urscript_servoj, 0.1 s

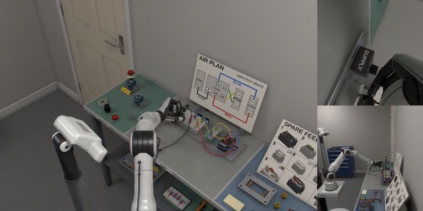R joints -42 38 90 -122 47 40, 768 374 68, 75 -55 -36, 59 81 -1, 0, tips 25 51 154, 26 78 157, 9 65 89, -14 62 79, -31 59 72. Torso joints 430. Base. Camera -298 -419 1307, 55 51 -66, 67 -74 -1
servoj([-0.7366, 0.6678, 1.5655, -2.1346, 0.8180, 0.6966])
rq_move(255)
set_thumb([0.025, 0.051, 0.154])
set_index([0.026, 0.078, 0.157])
set_middle([0.009, 0.065, 0.089])
set_ring([-0.014, 0.062, 0.079])
set_little([-0.031, 0.059, 0.072])
set_torso([0.430])
set_base([0.000, 0.000, 0.0000])

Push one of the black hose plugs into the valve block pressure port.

servoj([-0.7375, 0.6693, 1.5670, -2.1361, 0.8192, 0.6989])
rq_move(254)
set_thumb([0.026, 0.057, 0.151])
set_index([0.027, 0.073, 0.154])
set_ring([-0.014, 0.061, 0.079])
set_base([0.000, 0.000, -0.0003])
